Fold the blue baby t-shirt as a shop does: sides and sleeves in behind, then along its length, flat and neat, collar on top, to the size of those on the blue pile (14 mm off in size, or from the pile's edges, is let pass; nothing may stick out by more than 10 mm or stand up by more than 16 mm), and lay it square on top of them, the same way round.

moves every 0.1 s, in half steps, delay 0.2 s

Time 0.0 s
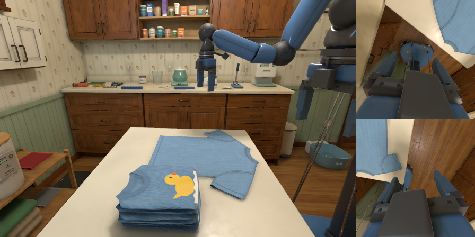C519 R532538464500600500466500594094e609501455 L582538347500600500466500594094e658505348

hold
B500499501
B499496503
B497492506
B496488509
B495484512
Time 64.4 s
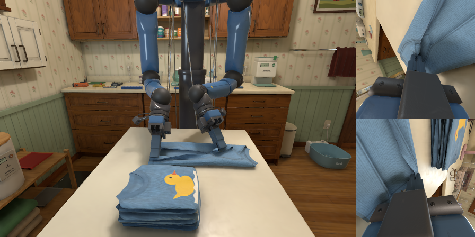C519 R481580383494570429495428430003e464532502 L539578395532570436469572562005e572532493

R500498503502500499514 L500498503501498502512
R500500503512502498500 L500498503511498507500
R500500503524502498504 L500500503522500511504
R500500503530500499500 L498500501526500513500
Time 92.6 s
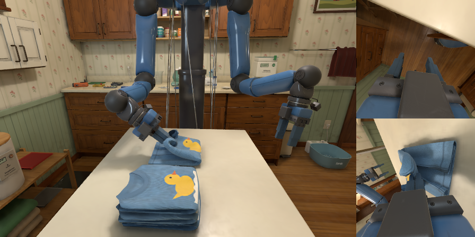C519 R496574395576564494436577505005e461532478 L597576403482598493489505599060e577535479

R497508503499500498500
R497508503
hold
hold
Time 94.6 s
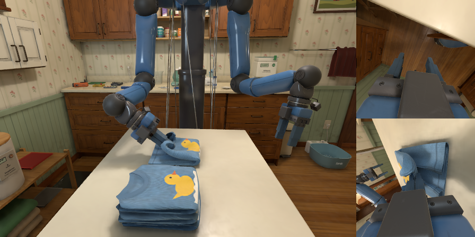C519 R494576395577563494437578505005e460532478 L597576403482598493489505599060e577535479

R493500501
R493500501
R496502501
R496504501
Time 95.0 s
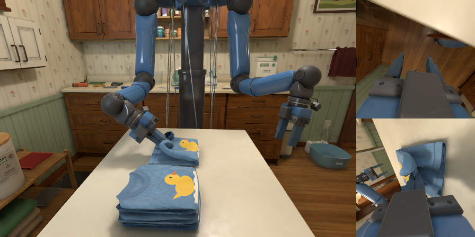C519 R492575395577563493437578505005e460532478 L597576403482598493489505599060e577535479

R497504500
hold
R500502500
hold
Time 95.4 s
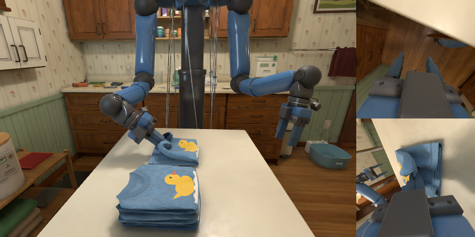C519 R491576395577563493437578505005e459532478 L597576403482598493489505599060e577535479

hold
R498496501500500500510
R498494501
hold
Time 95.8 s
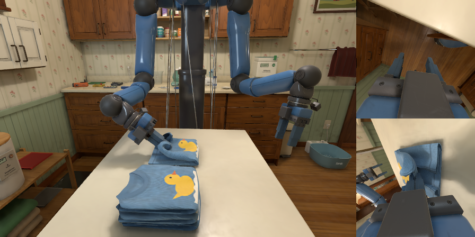C519 R491577395577563494437578505005e459532478 L597576403482598493489505599060e577535479

R500496500500500500517
R498494501500500503500
R498494501501500507506
R498494501500500510500
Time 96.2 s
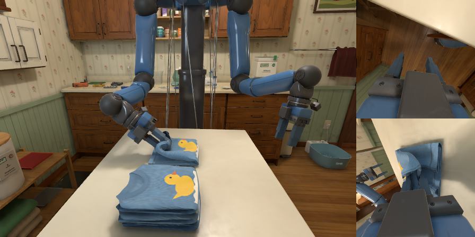C519 R491576395577563494437577505022e459532478 L597576403482598493489505599060e577535479

R497494500500500510506
R497494500500500510500
R497496500500500510506
R498496501500500510500
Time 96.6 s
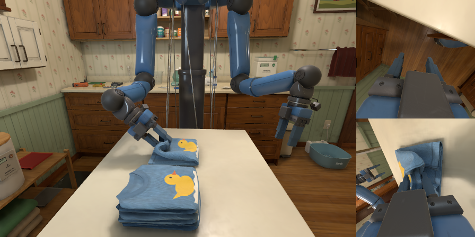C519 R491574395573568494432573505034e460532478 L597576403482598493489505599060e577535479

R498496501502500509500
hold
hold
hold
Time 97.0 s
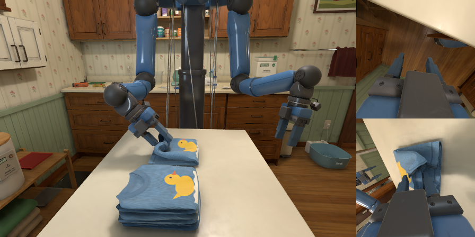C519 R490574396567574494427568506040e461532478 L597576403482598493489505599060e577535479

hold
hold
R500498500
hold
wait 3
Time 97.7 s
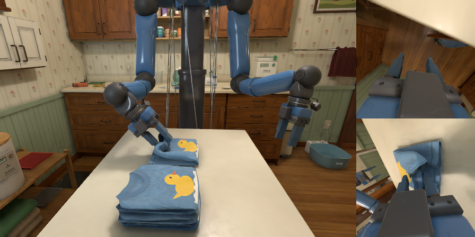C519 R490573395567574494426567506040e461532478 L597576403482598493489505599060e577535479

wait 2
R498500501500500513505
R498502501500500523510
R498500501502500524500
R497500503502500524515
R496500501502500524500
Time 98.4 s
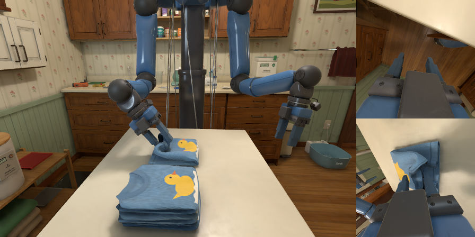C519 R490574396559581495419559507041e462532478 L597576403482598493489505599060e577535479

R496502501502500524505
R498500501502500524500
R498500501502500524500
R497502500502500524500
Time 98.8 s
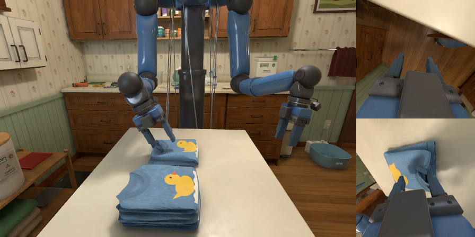C519 R489574396542591496410543507060e464532477 L597576403482598493489505599060e577535479

R498504501502500524505
R498504501502500522500
R497504500502500522500
R497504500502500522500
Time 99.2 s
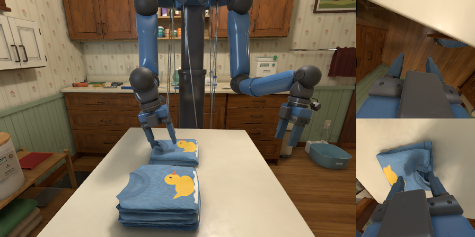C519 R489575396525597498403525508065e466531476 L597576403482598493489505599060e577535479

R498504501500500523505
R498504501500500523500
R497502500501500520500
R493502501502500512500
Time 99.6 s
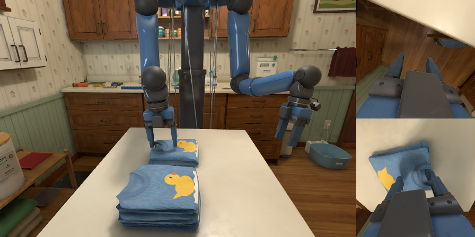C519 R488576396508600499401508508070e469531474 L597576403482598493489505599060e577535479

R486502501
R483500501
R484500503
R484500503
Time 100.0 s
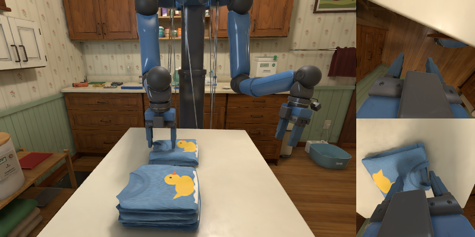C519 R486576396500600500400500509070e470530473 L597576403482598493489505599060e577535479

R483500501
R483500501
R483502501
R483502501
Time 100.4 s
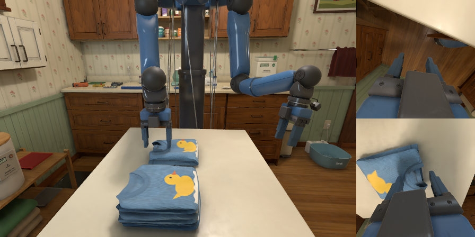C519 R482576397501600500400501509070e469531474 L597576403482598493489505599060e577535479

R484500503
R484500503
R483500501
R484500500
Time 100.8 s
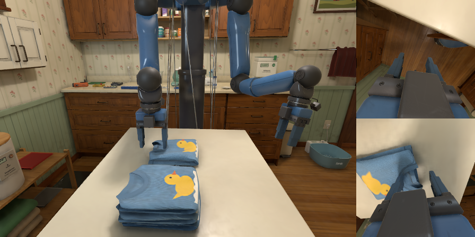C519 R479577397501600500400501508070e468531475 L597576403482598493489505599060e577535479

R486502501
R484502503
R484500503
R490500500
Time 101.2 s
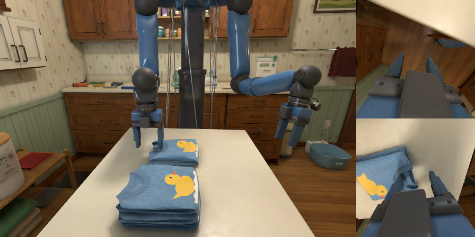C519 R475577397501600500400501508070e467531475 L597576403482598493489505599060e577535479

hold
hold
hold
hold
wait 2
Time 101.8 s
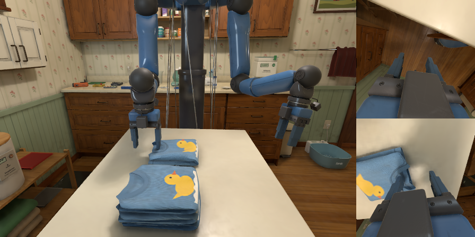C519 R473577397501600500400501509070e466531476 L597576403482598493489505599060e577535479

R500492500500500500497 L480488498501490502500
R502486499499500498500 L461478496503482500500
R503486500500500497500 L453474496504478502500
R503488500500500497500 L452474495504478502497
R502486499500500497500 L447484491504474502500
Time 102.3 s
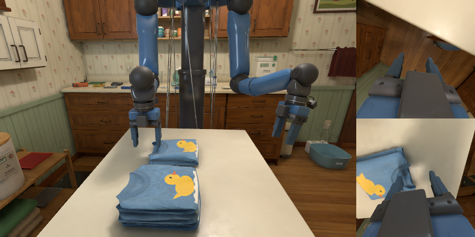C519 R474575397501600500400501508070e466531476 L593573402482598492482504598060e576535480

R503486497500500497495 L441494491505472503500
R506492498500500497500 L437498492507470505500
R507498499500500497497 L437498492507470505496
R507498502 L438498493505470503500
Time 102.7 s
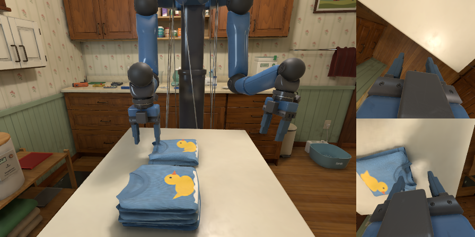C519 R474573397503600500400503508062e466531475 L581570401483598492463501593058e574535480

R507498502499500498497 L438498493505470503500
R508500501500500497500 L437498492505470503500
R507500499500500497497 L437498492505470503497
R507500499 L437500492505470503500
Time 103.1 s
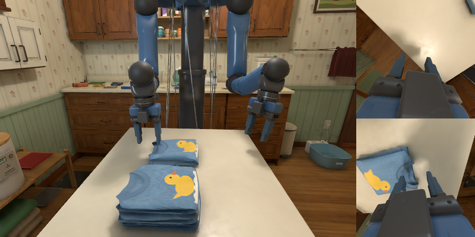C519 R476572397505600499400505508056e466531475 L567570399482598493443495582054e572535480

R507500499500498497497 L438498491507470505500
R507498499 L438498491507470505500
R507498499499500498497 L438498493505470503497
R508498501 L438498493505470503500
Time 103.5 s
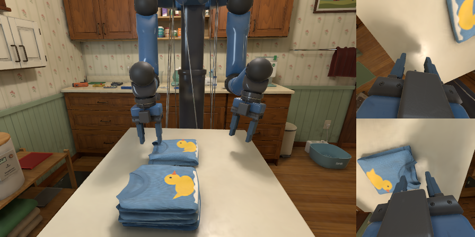C519 R478572397507600500401507508050e467531474 L553569398482598493425490566051e570535478

R508498501500500497497 L438498493505470503500
R507500499 L438498493505470503500
R507500499500500497497 L437498492505470503497
R507498499 L438498491505470503500
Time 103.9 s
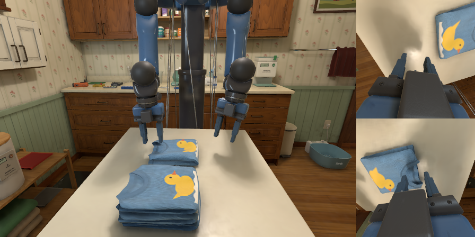C519 R479572397508600499401508508044e467531474 L539569396481598493412486546048e567534475

R507498499499500498497 L441498494505470503500
R507498499 L455498495505478503500
R508500501500500497497 L469500497503486503500
R510500500 L476502499501488502500
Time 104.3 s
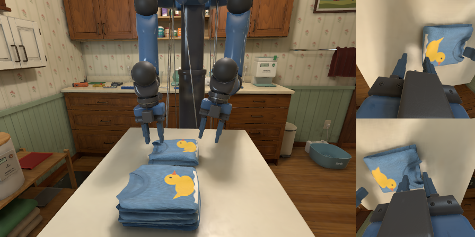C519 R481572396510600499401510508038e467531474 L525569395481598493404483524045e563533471

R507498499500500497497 L478502498503488500497
R507498499 L478500498501488502500
R507498499499500498500 L479502499501490502500
L487502500501494502500
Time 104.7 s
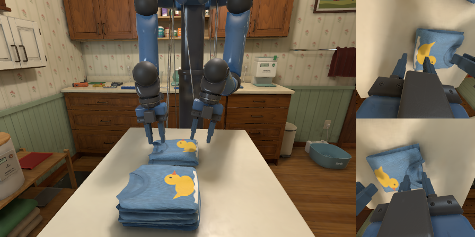C519 R483572396511599500401511508032e467531474 L519569394481598493403482513045e561532469

hold
hold
hold
hold
hold
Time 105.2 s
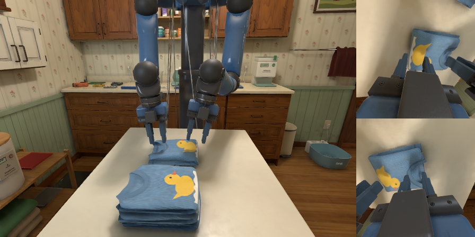C519 R484572396512599499401512508032e467531474 L516570394480598493402481508042e560532469

hold
hold
L497500500
hold
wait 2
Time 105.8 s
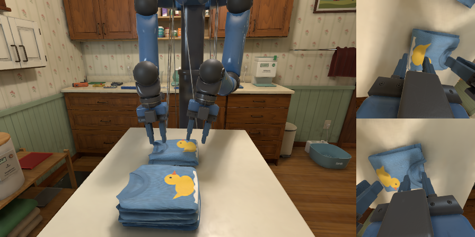C519 R484572396512599499401512508032e467531474 L515570394480598493402481508042e560532469

R503498500500488500504 L510498500
R503498500498474501509 L520498499
R503496500497468503500 L523498500501500502500
R504496502497468503513 L523498500
R503496500497470503500 L522500498500500503500
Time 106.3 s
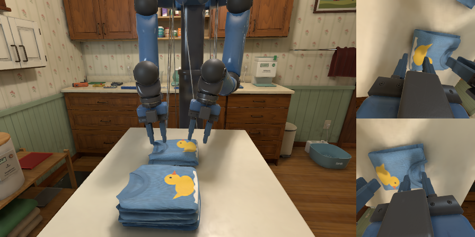C519 R484572396512599500401512498032e468531474 L517570394480598493402481508042e560532469

R503496500497470503505 L522500498
R503496500496468501500 L520498499
R506498501497468503503 L520498499
R508500501497470503500 L522498498501500502500
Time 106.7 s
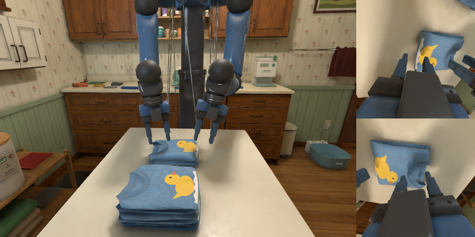C519 R485571396510600500404510474050e468531473 L522569393478597493403479508042e562532470

R516498500498470501504 L523500500
R518498501500470503500 L523500500500500503500
R517500499498470504504 L522498498
R517500499498470501500 L522498498
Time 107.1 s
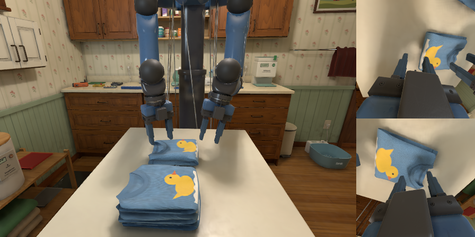C519 R487570396509600500413507451057e469530473 L527569393478597494403478508042e564533470

R517500499498468501504 L520498499
R516500500500468503500 L520500499501500502500
R517498499500470503503 L520500499500500503500
R517498499498470501500 L517498499
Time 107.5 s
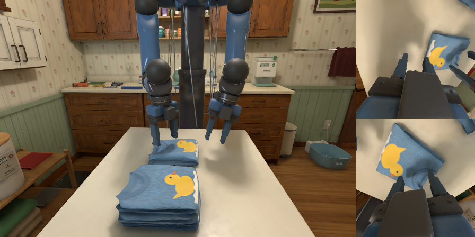C519 R491571396506600501427505432065e471530472 L532569393477597493403477508042e565533471

R517500499498470501504 L513498500
R518500501497470503500 L510500500
R518500501498470504504 L507500499
R516500500500470503500 L507500499
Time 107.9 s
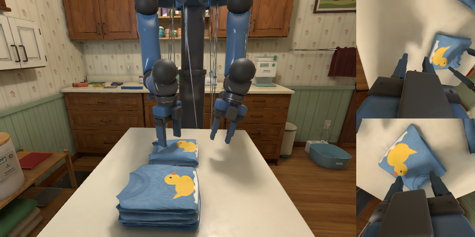C519 R495570395504600501445504416072e472529470 L536569392475597493403476508042e567533472

R517498499498470501504 L510500500
R517498499498470501500 L510500500
R517500499500468503504 L508498501
R517500499500468503500 L508498501
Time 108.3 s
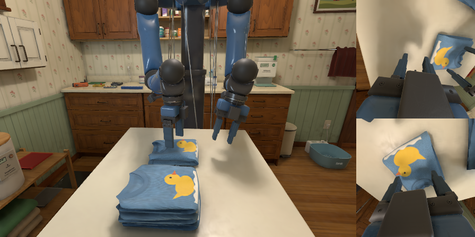C519 R498570395502600501466502406080e474529470 L538569392475597493403476508042e567533472

R516500500498472501500 L508500501
R510500500498484501500
hold
L500500500
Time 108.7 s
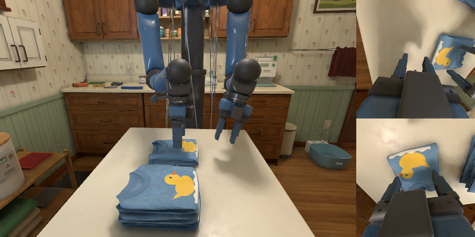C519 R502571395500600501490501401084e476528469 L539569392475597493403476508042e567533472

hold
hold
R500510500
R500520500
R500524503
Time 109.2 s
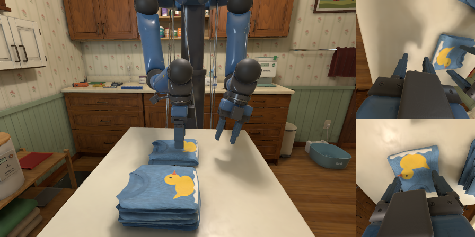C519 R503571395500600500492500400084e476528468 L540569392475597493403476508042e567533472

R500522503500500500503
R500518500 L500498500
R500512500500500500506
R500510500
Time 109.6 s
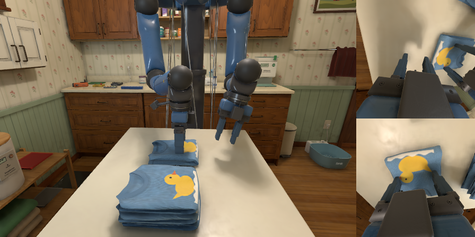C519 R503576395500600500491500400084e476528469 L540569392475597493403476508042e567533472

R500510500500500500510
R500510500
R500508500
R500506500
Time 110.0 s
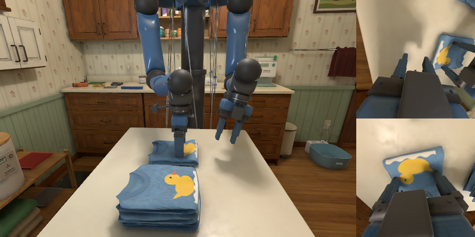C519 R503578395500600501491500400094e476528470 L540569392475597493403476508042e567533472

hold
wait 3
R500502500
R500506500
R500506500
